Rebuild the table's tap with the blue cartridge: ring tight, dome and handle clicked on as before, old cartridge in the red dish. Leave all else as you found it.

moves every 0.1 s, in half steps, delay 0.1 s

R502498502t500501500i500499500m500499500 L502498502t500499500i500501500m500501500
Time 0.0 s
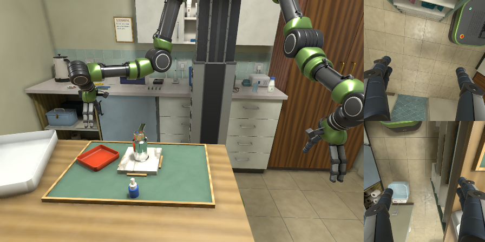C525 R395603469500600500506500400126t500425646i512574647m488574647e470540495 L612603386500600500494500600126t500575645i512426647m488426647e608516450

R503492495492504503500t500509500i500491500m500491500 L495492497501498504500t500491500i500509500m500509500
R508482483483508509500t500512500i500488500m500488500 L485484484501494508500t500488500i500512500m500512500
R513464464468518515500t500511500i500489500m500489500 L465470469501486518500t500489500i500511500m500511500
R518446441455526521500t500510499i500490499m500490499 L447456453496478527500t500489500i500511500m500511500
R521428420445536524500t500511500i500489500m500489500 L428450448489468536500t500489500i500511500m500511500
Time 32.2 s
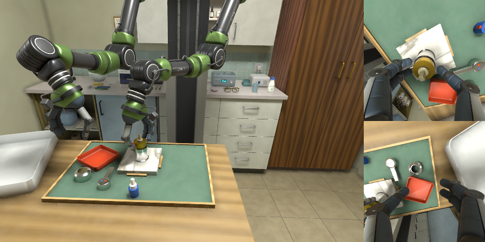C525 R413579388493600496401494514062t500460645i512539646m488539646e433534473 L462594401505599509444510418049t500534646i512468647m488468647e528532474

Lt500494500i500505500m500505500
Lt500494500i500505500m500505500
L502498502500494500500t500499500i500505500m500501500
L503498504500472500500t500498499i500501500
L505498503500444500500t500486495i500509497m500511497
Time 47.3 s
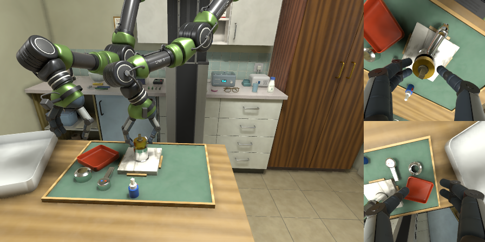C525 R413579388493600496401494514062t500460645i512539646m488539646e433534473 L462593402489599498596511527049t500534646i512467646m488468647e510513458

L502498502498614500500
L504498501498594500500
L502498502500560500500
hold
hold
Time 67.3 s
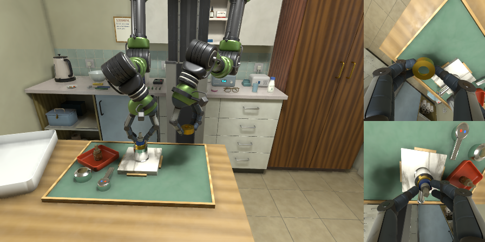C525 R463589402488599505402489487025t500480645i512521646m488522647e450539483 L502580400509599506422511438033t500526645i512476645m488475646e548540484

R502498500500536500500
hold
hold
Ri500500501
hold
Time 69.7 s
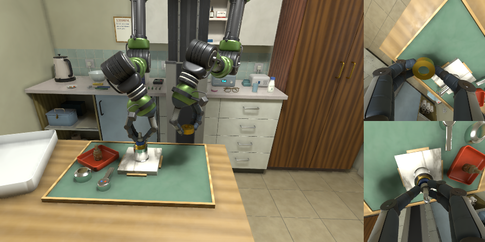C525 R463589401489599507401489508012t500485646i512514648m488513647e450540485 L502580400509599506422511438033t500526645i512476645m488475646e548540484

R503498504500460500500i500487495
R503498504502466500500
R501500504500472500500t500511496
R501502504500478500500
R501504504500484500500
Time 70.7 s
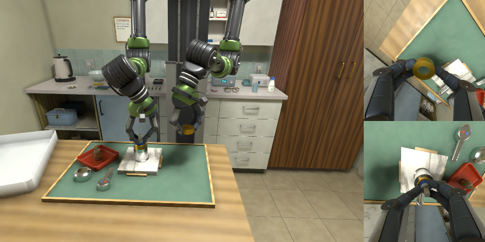C525 R463591402487599504403489477010t500487645i512515648m488513647e450539482 L502580400509599506422511438033t500526645i512476645m488475646e548540484

Ri500485494m500490496
Rt500513495i500484493m500489495
Rt500514494i500483493m500488495
Rt500511495i500486494m500490496
R500500502t500504499i500495499m500497499
Rt500499500i500501500m500501500
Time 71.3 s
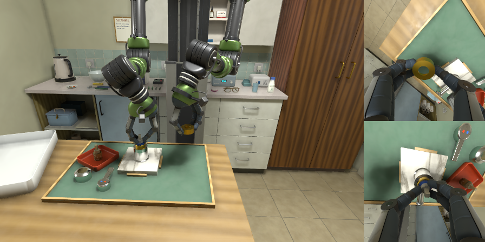C525 R463591402487599504403489478010t500487645i512515648m488513646e450539482 L502580400509599506422511438033t500526645i512476645m488475646e548540484

R500498502t500498500i500503500m500502500
R500496502t500496500i500504500m500503500
R500482502t500496500i500505500m500504500
R498462502t500487500i500511499m500513500 L498498502
R485440494500502500500t500481500i500517499m500519500 L482498503
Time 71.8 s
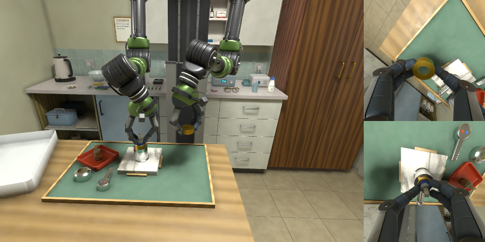C525 R463590402487599504403489478019t500482645i512519648m488518647e450539482 L502580400509599506422511438033t500526645i512476645m488475646e548540484

R465432485500506498500t500475500i500523499m500524500 L460498504
R433448468497512496500t500480500i500520499m500520499 L428498503
R402472454497516496500 L402500504500502500500
R383490445495520495500m500506500 L381500503
R376498442495520495500i500502500 L375498504
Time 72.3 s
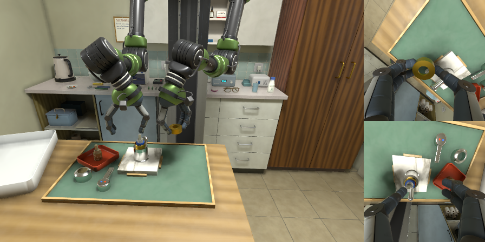C525 R451580396490599503402490485072t500455645i512544647m488544646e447537477 L490580401509599506422511439033t500526645i512476645m488475646e544539481

R378504443495522497500 L375498504
R383512447495520497500 L382498505498502502500
R396532451494518499500 L406504506
R413556460494514499500 L432506506
R441580472496510501500 L464506505
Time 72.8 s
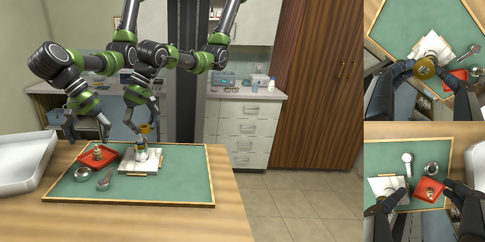C525 R425583384494600502400494500074t500454645i512545647m488545647e437532467 L465581401509599506421511440033t500526645i512476645m488475646e531533474

R465590485498506500500
R485582494498504500500 L500500502
R496566501
R500538502
hold
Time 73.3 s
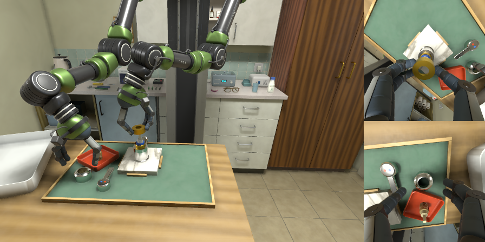C525 R419600380494600501400494504074t500454645i512545647m488545647e432528462 L461581401508599506421510440033t500526645i512476645m488475646e529532473

hold
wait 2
R504498501
hold
L502504502
L503514504501500504500
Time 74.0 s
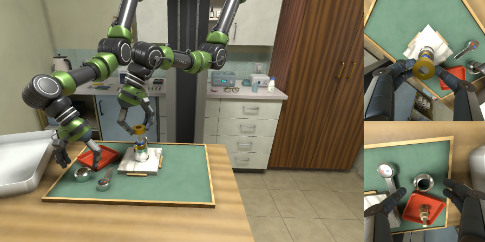C525 R419602380494600500400494504074t500454645i512545647m488545647e432528462 L461581401508599506421510440033t500526645i512476645m488475646e529532473

L503526504499500506500
L503534504499500506500
L503536504
L503536504
L503532504
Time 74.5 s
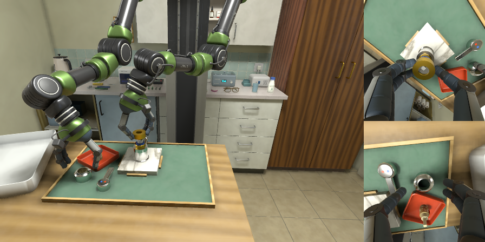C525 R419602380494600500400494504074t500454645i512545647m488545647e432528462 L461587402505600506421508440033t500526645i512476645m488475646e530533474

L502528502
L502522502
L502518502
L502512502
hold
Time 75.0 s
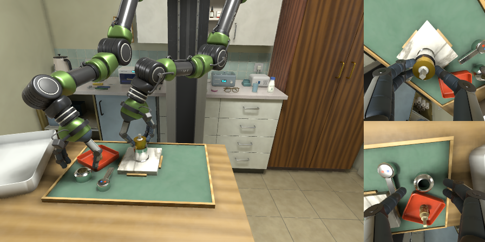C525 R419602380494600500400494504074t500454645i512545647m488545647e432528462 L461593402505600506421508440033t500526645i512476645m488475646e530533474

hold
hold
hold
L501502504500528500500
L503502504500560500500
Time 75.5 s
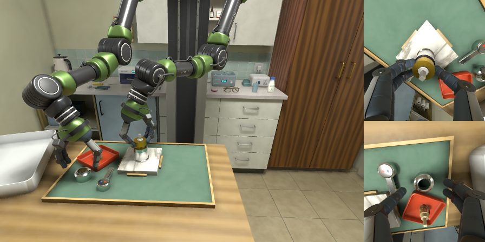C525 R419602380494600500400494504074t500454645i512545647m488545647e432527461 L461594402505600505420507440033t500526645i512475645m488475646e530533474

L503504506500598500500
L503504506502622500500
L505504505502636500500
L505502505502642500500
L505502503502642502500
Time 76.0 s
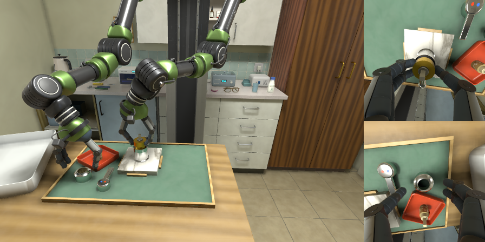C525 R419602380494600500400494504074t500454645i512545647m488545647e432527461 L461594402508600500401508512033t500526645i512476645m488475646e528530469

L507502503502644502500
L507502503502644500500
L506502501502644500500
L506502501502642498500t500468486i500524491m500525491
L506502499502642498500
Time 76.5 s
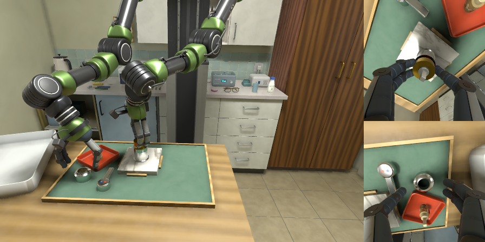C525 R419602381494600500400494504074t500454645i512545647m488545647e432527462 L462594402504600493461508592033t500526645i512476645m488476645e520518457

L506502499500642498500
L506502499500642500500
L506502499500642500500
L506502497500642498500
L506502497500644498500
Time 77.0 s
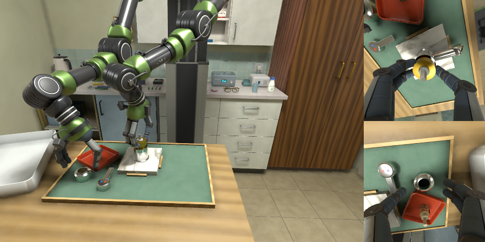C525 R419602381494600500400494504074t500454645i512545647m488545647e432527461 L462594402496600493559508580033t500527645i512476645m488476645e508503450

L504502497498644498500
L503502495498642498500
L503502495498642500500
L501502496498642500500
L501502496498642500500
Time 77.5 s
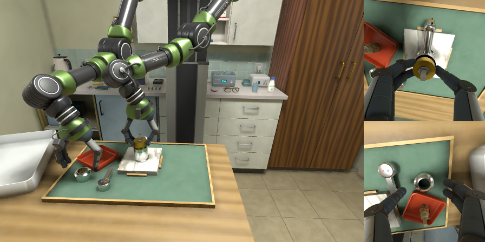C525 R419602381494600500400494504074t500454645i512545647m488545647e432527461 L462594402492600500599508489033t500527645i512476645m488476645e509513460

L500502498498642500500
L500502498498644500500
L498502498498644500500
L498502500496644501500
L498502500498642502500
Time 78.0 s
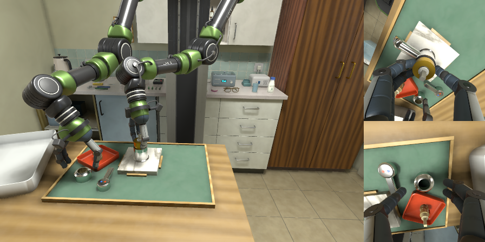C525 R419602380494600500400494504074t500454645i512545647m488545647e432527461 L462594402496600507540508409033t500526645i512476645m488476646e519527471

L498502502498640502500
L498502502498624502500
L498502502498602502500
L500502502498566502500
hold
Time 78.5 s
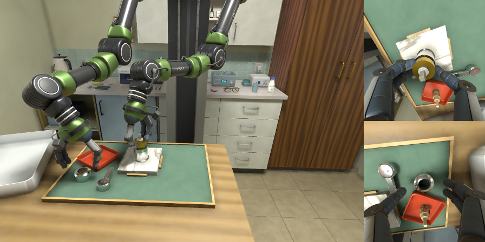C525 R419602380494600500400494504074t500454645i512545647m488545647e432527461 L462594402503600507453508412033t500526645i512476645m488476646e528533476

hold
R500498502
hold
Lt500475491i500519494m500519494
Lt500491498i500507499m500507499
Lt500501500i500499500m500499500
Lt500502500i500498500m500498500
L501502504500496500500t500503500i500498500m500498500
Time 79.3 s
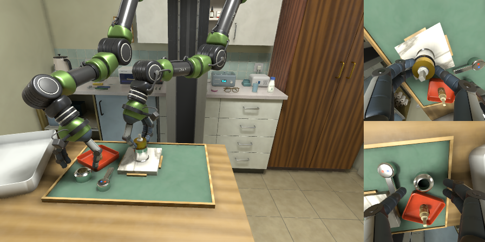C525 R419602380494600500400494504074t500454645i512545647m488545647e432527461 L461594401503600507445507417037t500527645i512473646m488473646e529533476

L500502502500474500500t500504500i500497500m500497500
L502500502500446500500t500506500i500495500m500495500
L502498502500412500500t500504500
L504496501500388500500i500497501
L502496500500374500500
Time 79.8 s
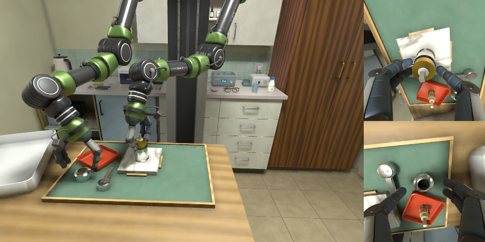C525 R418602380494600500400494504074t500454645i512545647m488545647e432528462 L461595402500600508476508403048t500533645i512468646m488468646e528532476

L504496499500368500500t500501501
L502496500500368498500
L502498500500368498500
L504498499500368498500
L504496501500368500500
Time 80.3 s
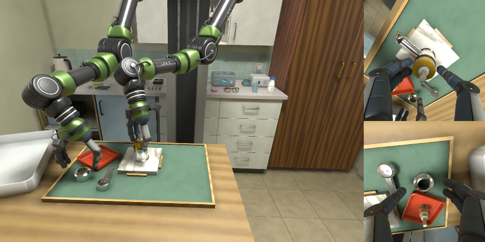C525 R418602380494600500400494504074t500454645i512545647m488545647e432528462 L461595401494600505566508426050t500534646i512467647m488468646e518526470

L504496501500368500500
L505496503500368500500
L505496503500368500500
L505496503500368500500
L505496503500368500500
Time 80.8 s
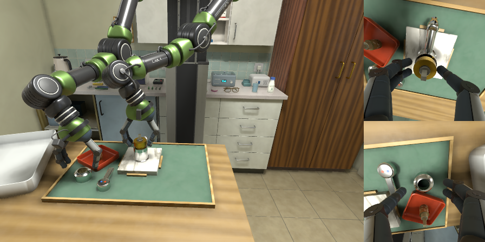C525 R418602380494600500400494504074t500454645i512545647m488545647e432528462 L461595401491600497599509514050t500534646i512467647m488468646e509513459

L507496503500368500500
L507496505500368500500
L507496505500368502500
L503496506500368502500
L503496506500368502500
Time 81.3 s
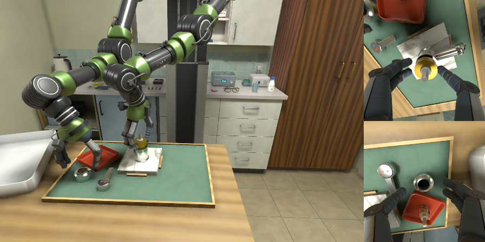C525 R418602380494600500400494504074t500454645i512545647m488545647e432528462 L462594401497600491544509590050t500534646i512467647m488468646e509506452

L503496506500368502500
L503498506500368502500
L503498504498368502500
L501498504498368500500
L503498504498368500500
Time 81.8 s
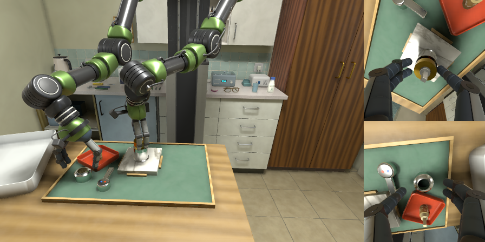C525 R419602380494600500400494504074t500454645i512545647m488545647e432528462 L462594401506599491450510586050t500534646i512467647m488468646e519518457

L501498504500368500500
L502498502500368502500
L500498502498368502500
L500498502498368500500
L500498502498372500500
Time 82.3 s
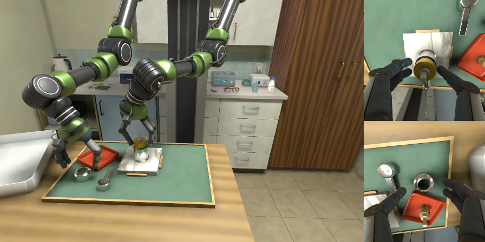C525 R418602380494600500400494504074t500454645i512545647m488545647e432528462 L462594401511599500401511506050t500534646i512467647m488468646e527528467

L500496502498386500500
L500498502498406500500
L500498500498440500500
L500498502
L501498504500490500500
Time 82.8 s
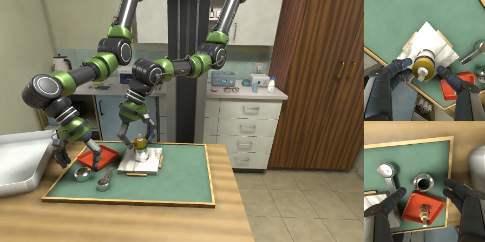C525 R418602380494600500400494504074t500454645i512545647m488545647e432528462 L461594401509599506421511440050t500534646i512467647m488468646e528532473

L503498504
hold
Lt500495500i500504500m500503501
Li500505500m500504501
Lt500494500i500505500m500505501
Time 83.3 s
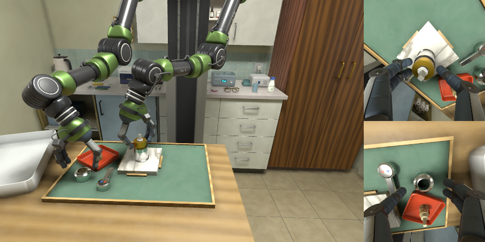C525 R419602380494600500400494504074t500454645i512545647m488545647e432528462 L461594401509599506422511438046t500532646i512469647m488469647e528532473

Lt500494500i500505500m500505500
Lt500494500i500505500m500506500
Lt500499500i500505500m500501500
L502500502500506500500t500487496i500509497m500510497
L502500502500528500500t500475490i500519494m500520494
L503500504500556500500t500466483i500526490m500528489
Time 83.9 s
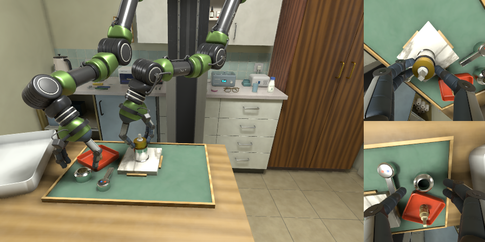C525 R419602380494600500400494504074t500454645i512545647m488545647e432528462 L461594401509599506422511439037t500527646i512474647m488473647e528532473

L503498504500588500500m500527490
L503498506500612500500i500526490m500527490
L503498506500626502500t500468485
L505498505500632502500
L505498505502634502500
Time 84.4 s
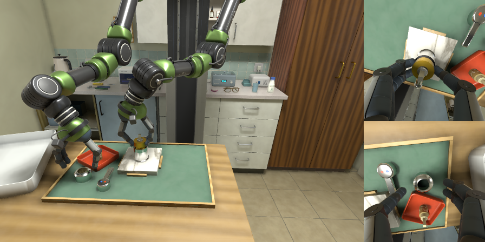C525 R418602380494600500400494504074t500454645i512545647m488545647e432528462 L461594402512599500401512496033t500525644i512475646m488474647e528530469

L505498503502634500500
L507498503502634500500
L507498503502634500500
L506498501502634500500
L506498501502632500500
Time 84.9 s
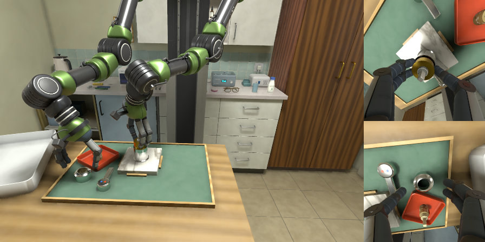C525 R418602381494600500400494504074t500454645i512545647m488545647e432528462 L461594402506599491441511580033t500525644i512475646m488474646e521522460

L508498501502632500500
L508498499500632500500
L506498499500634500500
L506498497500634498500
L506498497500634498500
